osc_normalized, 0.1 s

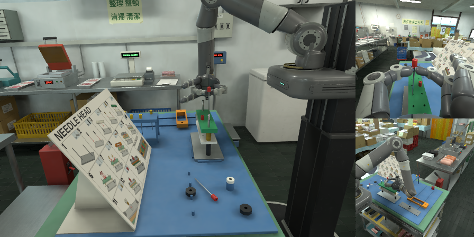R 425 33 234, 8 100 0, 100 -8 0, 5, tips 0 -16 157, 30 95 177, 0 12 160, -30 106 171. Base. Camera 541 902 458, 1 -94 -35, -100 0 -3

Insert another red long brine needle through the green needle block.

[-0.002, 0.000, -0.006, 0.000, 0.000, 0.000, 1.00, 0.000, 0.000, 0.000, 0.000, 0.000, 0.000, 0.000, 0.000, 0.000, 0.000, 0.000, 0.000, 0.000, 0.000, 0.000]
